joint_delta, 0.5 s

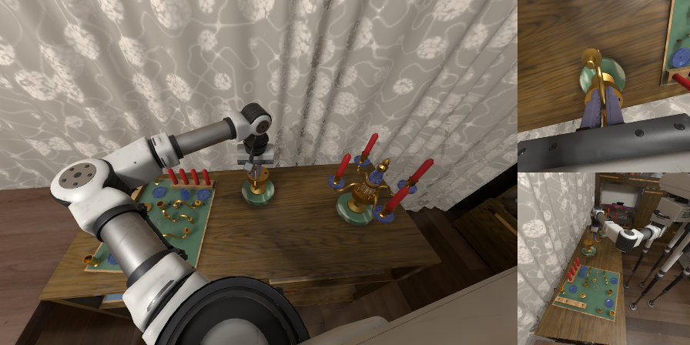R joints -39 96 85 115 88 90 119, 678 -143 965, 9 -1 -100, 26 97 1, 8. Torso joints 654. Base. Camera 247 -24 1446, 65 -20 -73, -29 -96 0

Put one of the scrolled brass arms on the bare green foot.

R512495507497504495500492
